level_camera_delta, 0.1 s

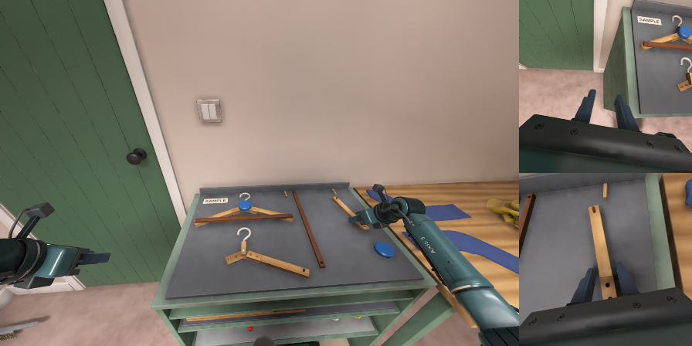R 385 508 491, -17 80 58, 96 0 28, 38. L -394 386 250, 8 82 57, 99 0 -13, 35. Base. Camera 536, 0 52 86, 100 0 0

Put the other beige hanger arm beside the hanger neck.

R500500500500500499462 B500500500
